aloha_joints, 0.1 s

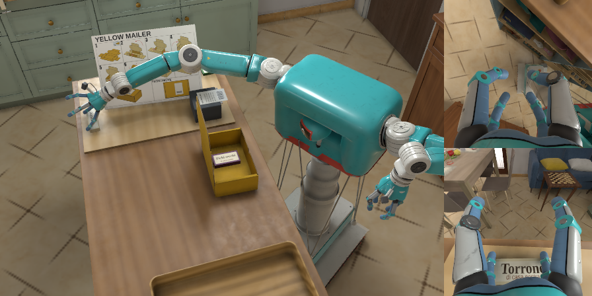R joints 81 81 -102 42 -76 15 -27, 628 -789 80, 76 -46 -46, -65 -44 -62, 126, tips 0 -73 123, 73 0 123, 0 72 124, -72 0 123. L joints 91 108 -55 129 -60 88 6, 336 351 172, 21 -13 -97, 72 -66 24, 46, tips 0 29 123, 30 0 123, 0 -30 123, -29 0 123. Torso joints 325. Base. Camera 1248 553 1329, -50 -46 -73, -66 75 -2
[1.593, 1.886, -0.963, 2.254, -1.052, 1.536, 0.097, 0.36, 0.000, 0.029, 0.123, 0.030, 0.000, 0.123, 0.000, -0.030, 0.123, -0.029, 0.000, 0.123, 1.419, 1.409, -1.783, 0.741, -1.335, 0.262, -0.466, 1.00, 0.000, -0.073, 0.123, 0.073, 0.000, 0.123, 0.000, 0.072, 0.124, -0.072, 0.000, 0.123, 0.325, 0.000, 0.000, 0.000]

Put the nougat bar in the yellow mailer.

[1.592, 1.885, -0.963, 2.256, -1.054, 1.534, 0.099, 0.36, 0.000, 0.029, 0.123, 0.030, 0.000, 0.123, 0.000, -0.030, 0.123, -0.030, 0.000, 0.123, 1.585, 1.469, -2.037, 0.936, -1.639, 0.234, -0.039, 1.00, 0.000, -0.072, 0.123, 0.072, 0.000, 0.123, 0.000, 0.072, 0.123, -0.072, 0.000, 0.123, 0.326, 0.000, 0.000, 0.001]
